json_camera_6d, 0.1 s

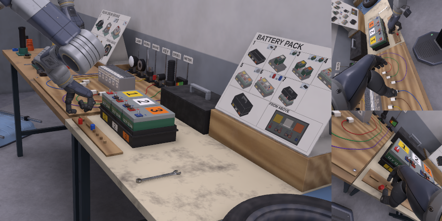R -307 12 1415, -6 94 33, 86 -12 50, 14, tips 17 26 107, 17 67 108, 7 44 74, -10 40 66, -21 39 60. L -409 -288 1642, -24 84 48, -68 -50 54, 85, tips 15 3 124, 21 -97 125, 4 -97 125, -12 -98 122, -27 -94 107. Base. Camera 534, 6 -94 -32
{"right": {"position": [-0.307, 0.012, 1.415], "rotation": [-0.515, -0.307, 0.800, 0.855, -0.123, 0.504], "gripper": 0.014, "thumb": [0.017, 0.026, 0.107], "index": [0.017, 0.067, 0.108], "middle": [0.007, 0.044, 0.074], "ring": [-0.010, 0.040, 0.066], "little": [-0.021, 0.039, 0.060]}, "left": {"position": [-0.409, -0.288, 1.642], "rotation": [-0.695, 0.197, -0.691, -0.678, -0.500, 0.539], "gripper": 0.085, "thumb": [0.015, 0.003, 0.124], "index": [0.021, -0.097, 0.125], "middle": [0.004, -0.097, 0.125], "ring": [-0.012, -0.098, 0.122], "little": [-0.027, -0.094, 0.107]}, "base": [0.000, 0.000, 0.000]}

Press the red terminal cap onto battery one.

{"right": {"position": [-0.307, 0.019, 1.418], "rotation": [-0.515, -0.308, 0.800, 0.855, -0.123, 0.503], "gripper": 0.014, "thumb": [0.017, 0.027, 0.106], "index": [0.017, 0.067, 0.108], "middle": [0.007, 0.044, 0.073], "ring": [-0.010, 0.040, 0.067], "little": [-0.021, 0.039, 0.060]}, "left": {"position": [-0.409, -0.288, 1.642], "rotation": [-0.695, 0.197, -0.691, -0.678, -0.499, 0.539], "gripper": 0.085, "thumb": [0.015, 0.003, 0.124], "index": [0.021, -0.097, 0.125], "middle": [0.004, -0.097, 0.125], "ring": [-0.012, -0.098, 0.122], "little": [-0.028, -0.097, 0.106]}, "base": [0.000, 0.000, 0.000]}
